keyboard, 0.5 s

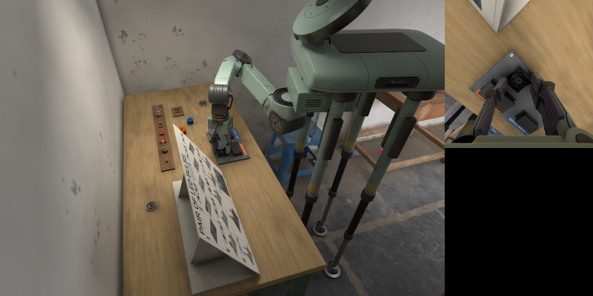R -25 731 853, 0 100 0, -91 0 43, 45. Base. Camera 1657, -2 65 76, 100 3 0

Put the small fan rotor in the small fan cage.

> a41 r60 w49 q9 x6
